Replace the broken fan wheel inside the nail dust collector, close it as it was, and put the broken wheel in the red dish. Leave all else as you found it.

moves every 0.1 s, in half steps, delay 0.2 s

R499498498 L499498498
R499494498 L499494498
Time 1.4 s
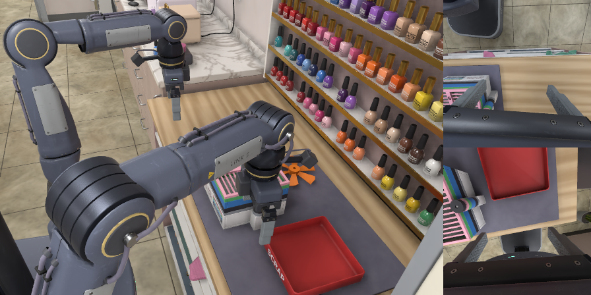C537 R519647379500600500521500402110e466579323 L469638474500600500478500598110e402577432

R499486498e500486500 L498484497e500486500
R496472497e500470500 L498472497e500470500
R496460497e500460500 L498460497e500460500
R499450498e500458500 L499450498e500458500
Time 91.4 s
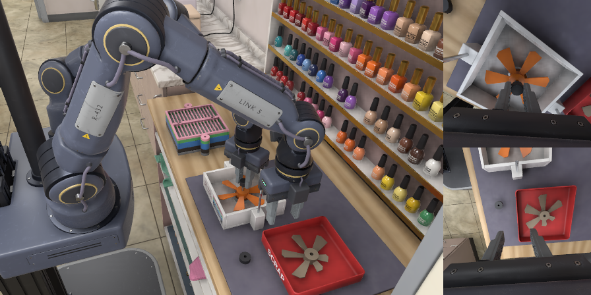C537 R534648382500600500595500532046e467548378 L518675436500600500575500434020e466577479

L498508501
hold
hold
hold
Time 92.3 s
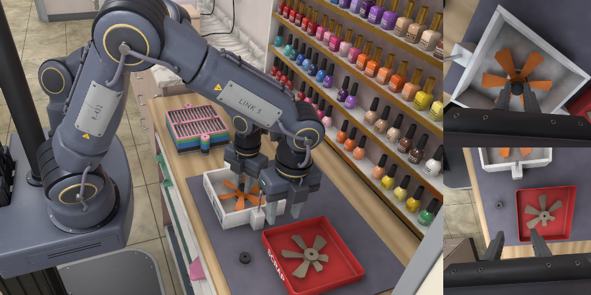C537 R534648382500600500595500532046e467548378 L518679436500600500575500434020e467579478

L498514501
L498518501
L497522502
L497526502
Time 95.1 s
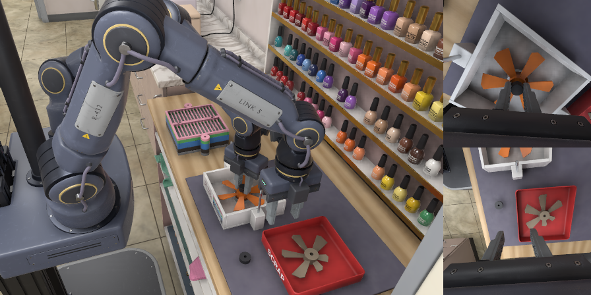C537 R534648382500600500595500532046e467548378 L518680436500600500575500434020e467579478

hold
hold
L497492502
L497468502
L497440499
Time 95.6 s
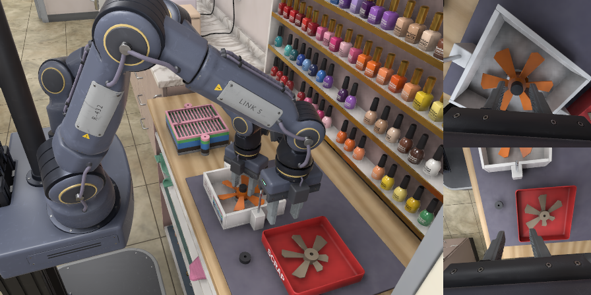C537 R534648382500600500595500532043e467548378 L518680436500600500575500434043e467579478

L497414499
R494500506 L497400502
R487504526 L491396517500494500500
R478508551 L482410538500488500500
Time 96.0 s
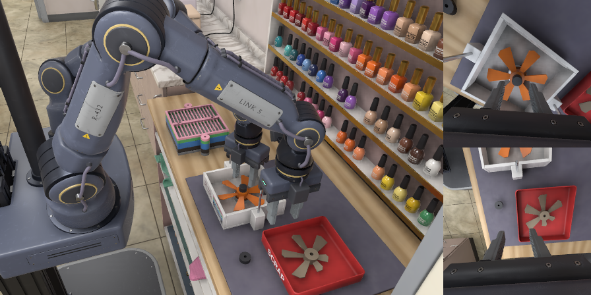C537 R534648382500600500595500532043e467548378 L518668436500600500575500434043e464574480

R466504579 L469442568498480501500
R460500596 L459478591498474501500
R456498602 L455496600500472500500
R454498606 L453498601500470500500
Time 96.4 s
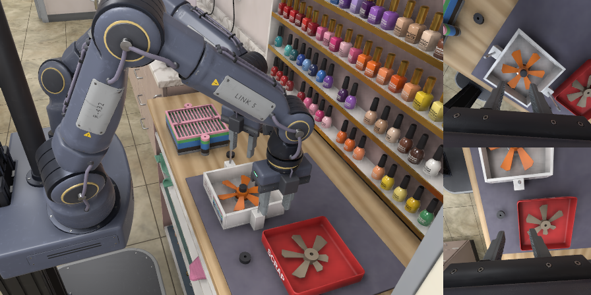C537 R530650392500600500595500532043e466547380 L515650444500600500581500441043e455563487

R456498602 L454498599500470500500
R455498605e493496545 L454498603501470502500
R455498605e493498550 L453500601501470502500
R455498605e494500551 L453500601500470500500
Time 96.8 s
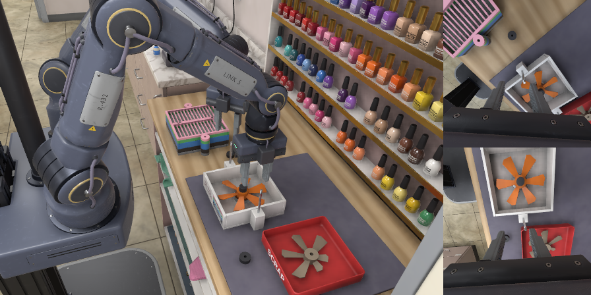C537 R521650414500600500595500532043e463545387 L505649465501600499592499460043e444555500

R456498602 L454498599500472500500
R456500602 L455498600500472500500
R456500602 L455498600503470501500
R457498604 L455498600503470501500
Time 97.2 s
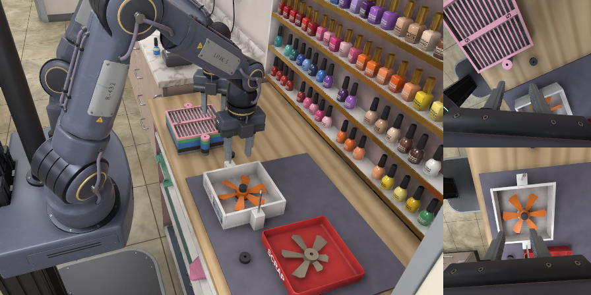C537 R511649437500600499595500532043e462545398 L496650487500600499598500481043e432551510

R456498602 L454498599500470500500
R456500602e486516565 L454500599500470500500
R454500603e485518568 L454500599500470500500
R457502600e489522566 L457502595501472502500
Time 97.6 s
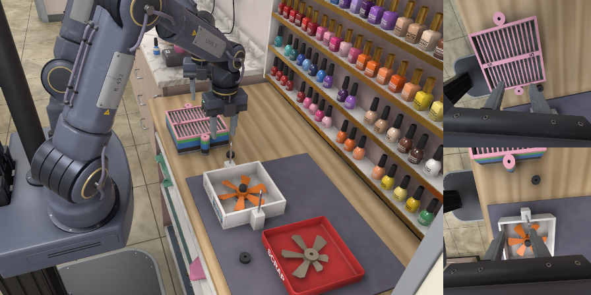C537 R502650460500600499595500532043e460547410 L486649509500600500600500504043e420548516

R458516597e491528569 L458518592501474502500
R464538584 L464540579500476500500
R477566554 L477566549502484499500
R489586522 L488582520
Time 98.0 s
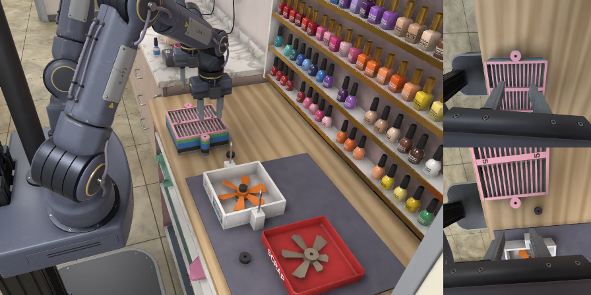C537 R493651482500600499595500532043e457552426 L477651531500600499597500525043e414548520

R498576501 L495572503501498502500
R499550498 L499548498
R498524497 L498522497
hold
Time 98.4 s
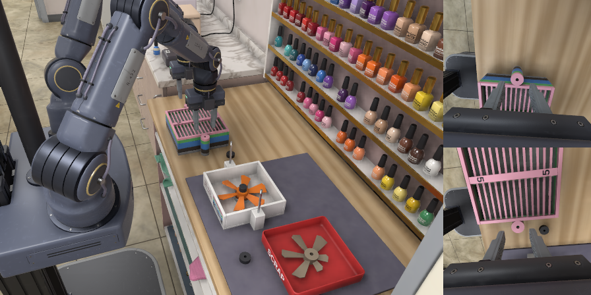C537 R490667490500600499595501532043e460560436 L474667538500600500595500533043e420553525

L499498498
hold
hold
hold
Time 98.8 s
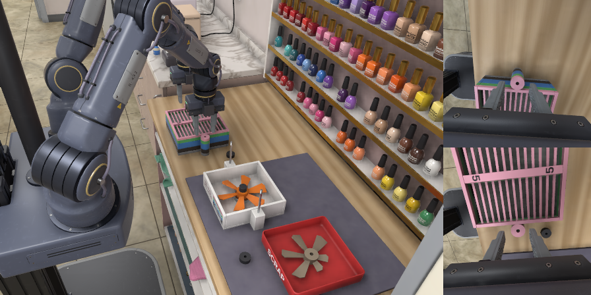C537 R490670490500600500595500532043e460561437 L473670538500600500594500533043e422554526

R500498496 L500498496
R502498495 L499498494
hold
hold
hold
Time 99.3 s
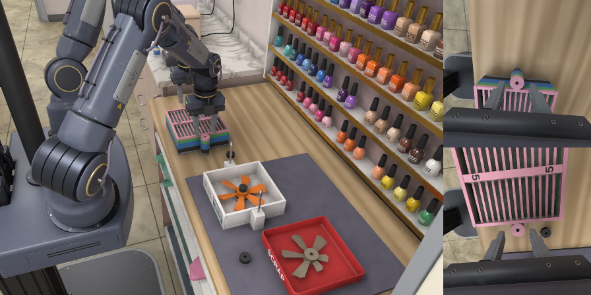C537 R490670489500600500595500532043e461561437 L474670538500600500594500533043e422554525

R499514498 L500512500
R501530497 L500528500
R501536497 L498534501
R499532498 L497532499
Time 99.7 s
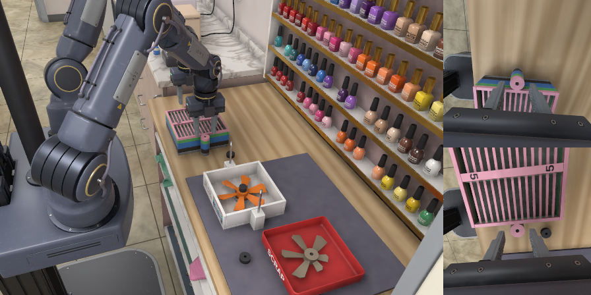C537 R490672489500600500595500532043e461562438 L474672538500600500595500533043e423554526

R498528497 L498528497
R498526497 L498526497
R499528498 L498528497
R499530498 L499528498
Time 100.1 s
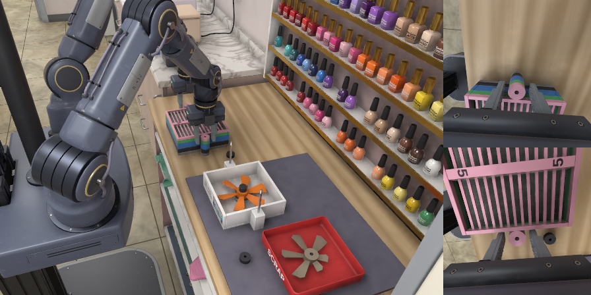C537 R490680489500600500595500532043e463565441 L474679538500600500595500533043e427558528

R499528498 L499528498
R499528498 L499528498
R499526498 L499528498
R499524498 L499522498
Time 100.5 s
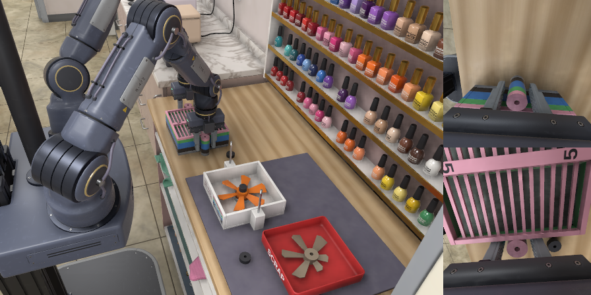C537 R490686489500600500595500532043e464569443 L474686538500600500595501533043e431561529

R499514498 L499512498
hold
hold
L498498497
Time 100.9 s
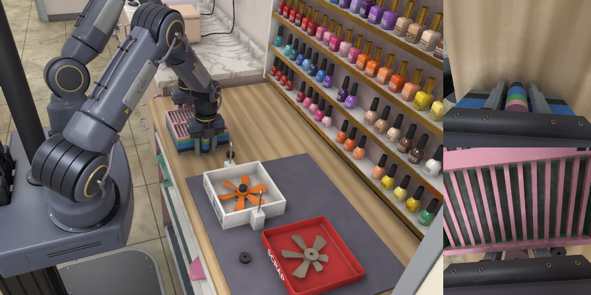C537 R490691489500600500595500532043e466572445 L474690538500600500595500533043e434564530

R498498497502498499460 L498500497500500500460
R498498497502498499460 L499498498502500499460
R499498498500500500460 L499498498502500499460
hold
R499500498500500500471
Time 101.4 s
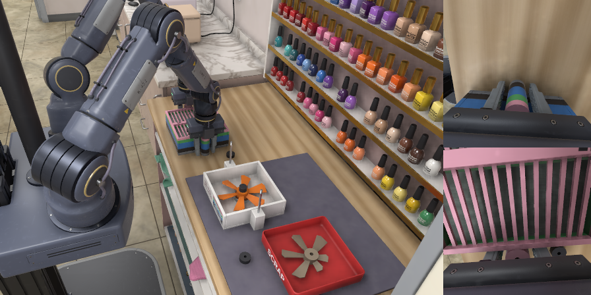C537 R490691489500600500594500533035e465572445 L474690538500600500595500533043e435564530

L499498498500500500466
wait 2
R499496498 L499496498
R499482498e492492498 L499482498
R501466497 L501464497
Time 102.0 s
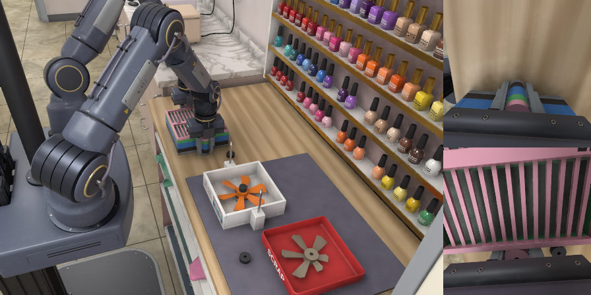C537 R490691489500600500594500533029e465572445 L474690538500600500595500533029e435564530

R501454497 L498452497
R498452497 L500452496
R499454498 L499454498
R499454498 L499452498
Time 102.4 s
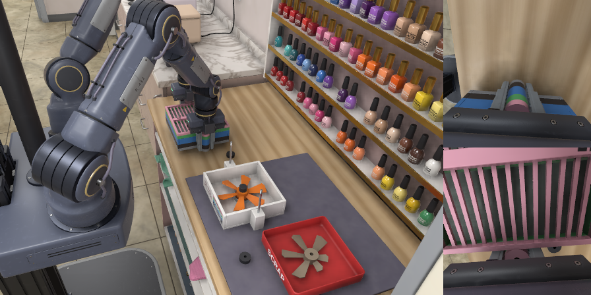C537 R491685489500600500594500533029e464568443 L474685538500600500594500533029e431561529

R499454498 L499452498
R499454498 L499454498
R499456498 L499456498
R499464498 L499464498
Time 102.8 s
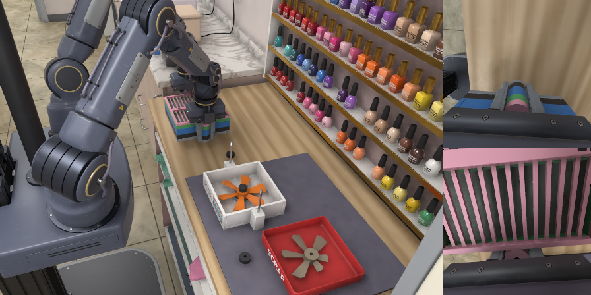C537 R490675489500600500594500533029e462563439 L474675538500600500594500533029e425556527

R499480498 L499478498
hold
hold
hold
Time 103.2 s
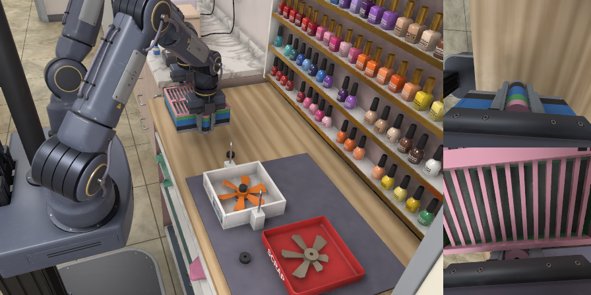C537 R490668489500600500594500533029e460560436 L474668538500600500594500533029e421553525

R498472497 L498472497
R498444497 L500444496
R501416493 L501416493
R505404484e483466461 L505404484
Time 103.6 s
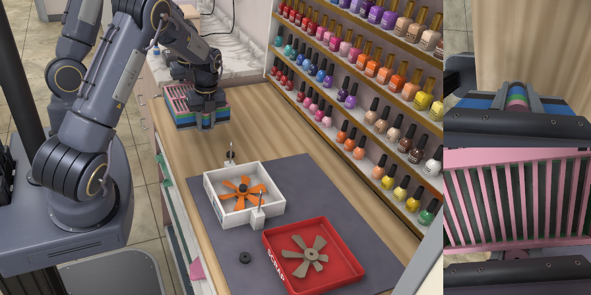C537 R491665489500600500594500533029e460559435 L474664538500600500595500533029e419552525

R516412459e488464450 L518410458
R528434432e500466438 L531434432
R540462411e510472435 L540464411
R544484402e512478436 L544486402
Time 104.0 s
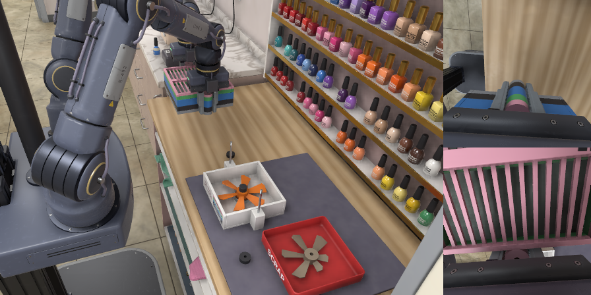C537 R493647483500600500595500533029e456552426 L476646532500600501595500533029e411547520

R543496400 L543498400
R544496398 L546498397
R543496400 L545496400e547504469
R541498401 L544496402e549506466
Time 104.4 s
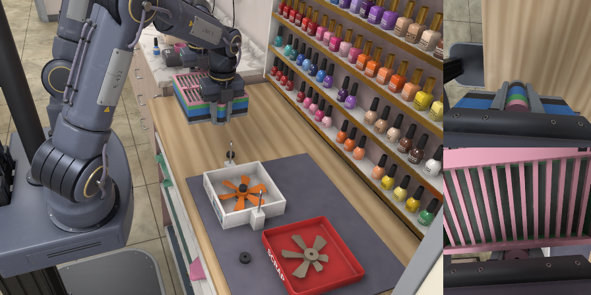C537 R503644462500600500594500533029e458546412 L486643511499600500594500533029e417546515

R544498398 L545498400e553508464
R543496400 L543498400
R542496403 L544496402
R543498400498502501500 L544496402
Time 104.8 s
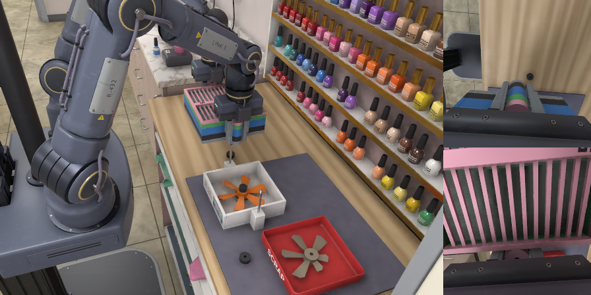C537 R513644441500600501594500533029e460544399 L496643490499600501594501533029e428548508

R540498404 L543498405
R541498409 L541498409
R531498428 L531498428
R519496453 L519496453
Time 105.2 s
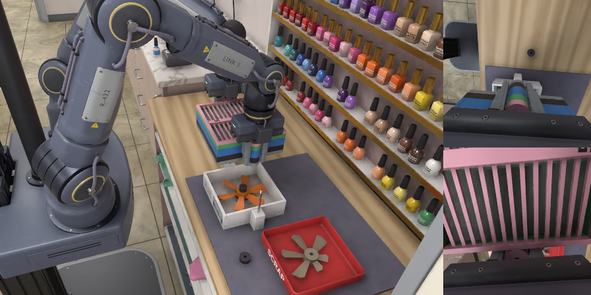C537 R522644420500600501594500533029e462544389 L506643469499600501595501533029e439552498

R507496480 L509496479
hold
R498498501
hold
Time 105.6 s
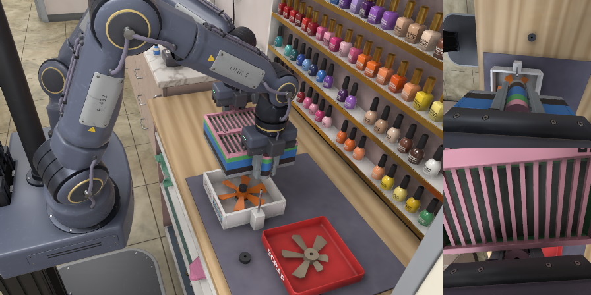C537 R526644411500600500594500533029e463545385 L510643460499600500594501533029e445555492

R497500499 L497500499
R497518502e510506517 L497516502
R497536504 L497534502
R499542503 L499540503
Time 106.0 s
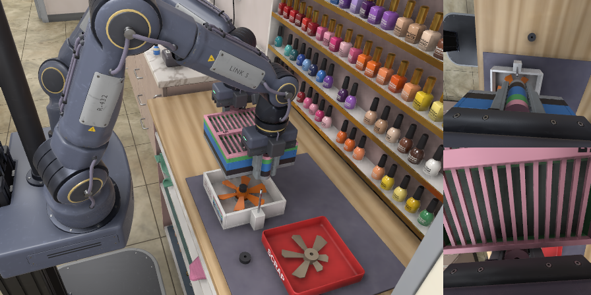C537 R526644410500600500594499533029e463545385 L510644459499600500594501533029e445555492

R498536501 L498536501
R497528499 L497526499
R497518499 L496516500
R498514501 L497514499
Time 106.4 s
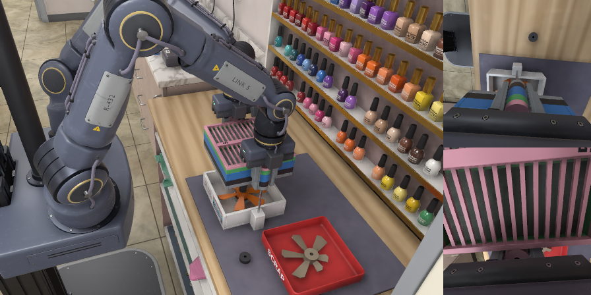C537 R527653411500600500594500533029e467547388 L510653460499600500594501533029e448557491

R498512501 L498512501
R498508501 L498506501
hold
hold
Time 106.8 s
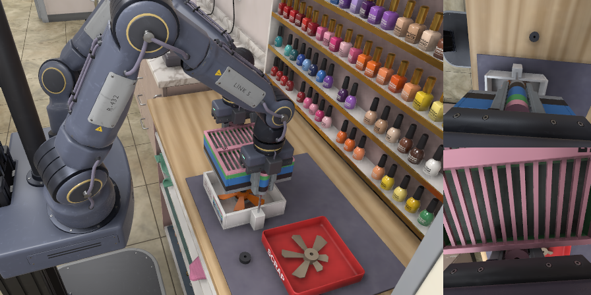C537 R527657411500600500594500533029e469548389 L510657460499600500594501533029e450559491

hold
R497510499 L497508499
R497524499 L497522499
R498530501 L498530501
R498530501 L498530501
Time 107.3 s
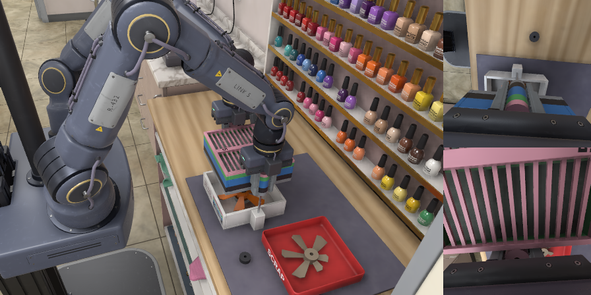C537 R526658411500600500594500533029e470548390 L510658460499600500594501533029e450559491

R498494501500500500500 L498498501500500500500
R497480499499498498500 L497500499
hold
hold
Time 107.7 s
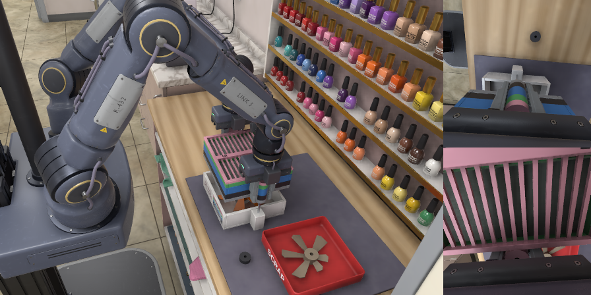C537 R526663411499600500595501532029e473550391 L510661460499600501594501533029e451560490

hold
hold
R497498502 L497500502
R497500502 L497502502
R497502502 L497504502
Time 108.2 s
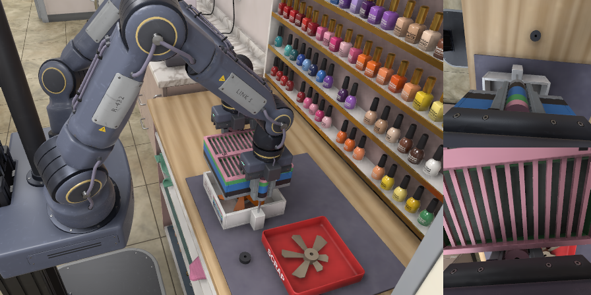C537 R527661411500600499594501533029e472550391 L510661460500600500594500533029e451560491

R497502502 L497506502
R498504501 L498506501
R498502501 L498506501
R498502501 L498504501
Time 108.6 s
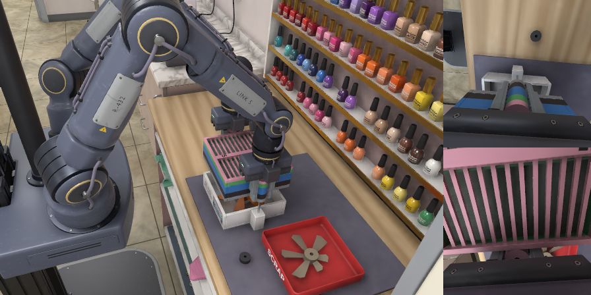C537 R526663411500600499595501533029e473550391 L510662460500600500594500533029e452560491

R497502502 L497504502
R497502502 L497504502
R497502502 L497506502
R498502501 L497506502
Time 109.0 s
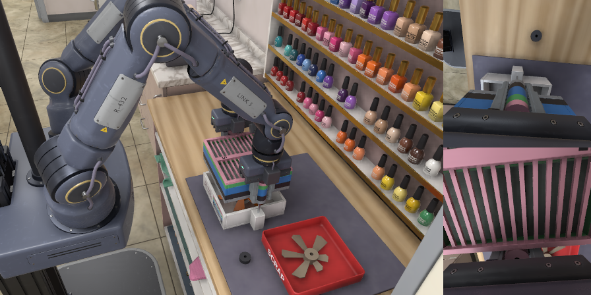C537 R526664411500600500595501533029e473551392 L510664460500600500594500533029e452561491

R498502501 L498506501
R498502501 L498504501
R498502501 L498504501
R498502501 L497504499
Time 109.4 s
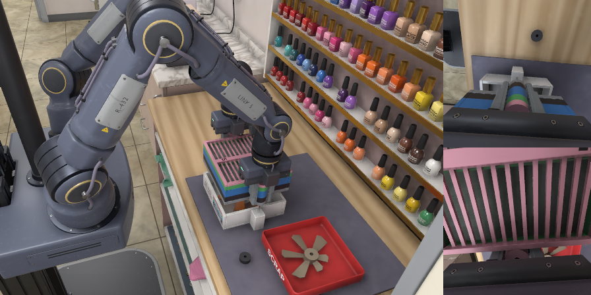C537 R526666411500600499595501533029e474551392 L510665460500600500594500533029e453561491

R498502501 L498506501
R497502502 L497506502
R497502502 L497506502
R497502502 L497504502
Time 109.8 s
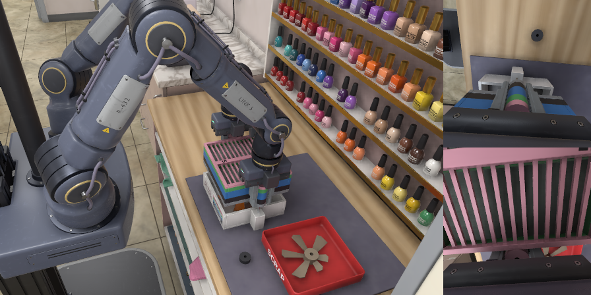C537 R527667411500600499595500533029e475552392 L510667460500600500594500533029e454562490

R498502501 L497504499
R497502499 L497506499
R497502499 L497506499
R498502501 L497506502
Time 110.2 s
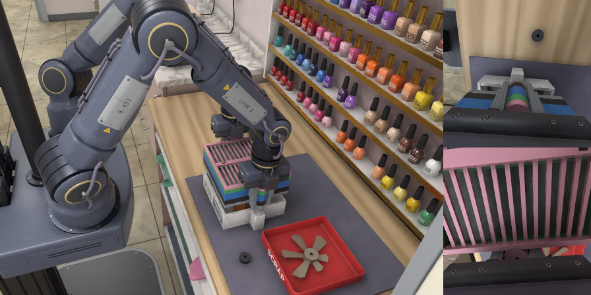C537 R526669411500600499595501533029e476552393 L510668460500600500594500533029e454563490

R497502502 L497504502
R497502502 L497504502
R497502502 L497506502
R498502501 L498506501
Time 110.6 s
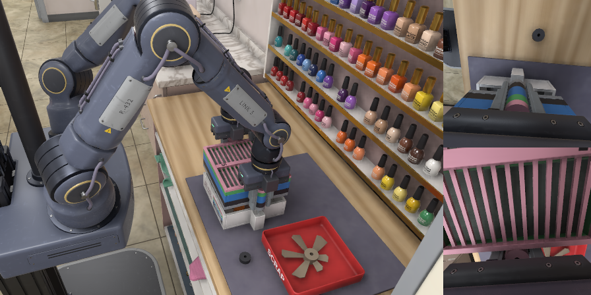C537 R526670411500600499595501533029e477553393 L510669460500600500594500533029e455563490

R498502501 L498504501
R498502501 L498504501
R498502501 L498506501
R498502501 L496506500
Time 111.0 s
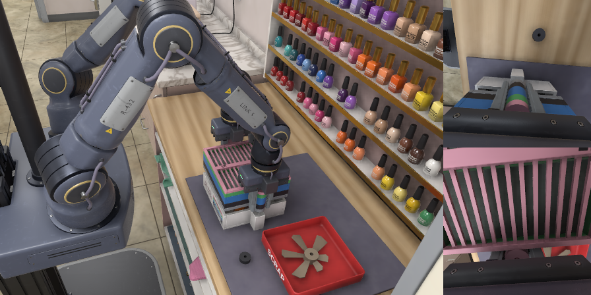C537 R526672411500600499595501533029e477554394 L510671460500600500594500533029e456564490

R497502502 L496506500
R497502502 L496504500
R498502501 L498504501
R498502501 L498506501
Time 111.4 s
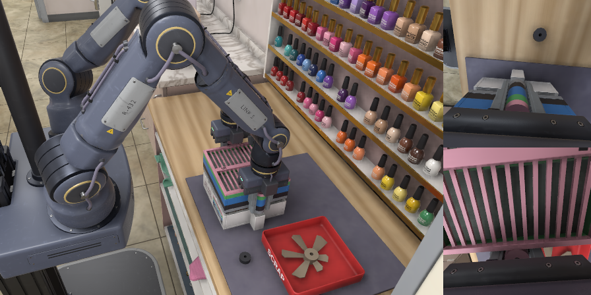C537 R526673411500600499594501533029e478554394 L510673460500600500594500533029e456565490

R498502501 L498506501
R498502501 L498504501
R498502501 L497504499
R497502499 L496506500
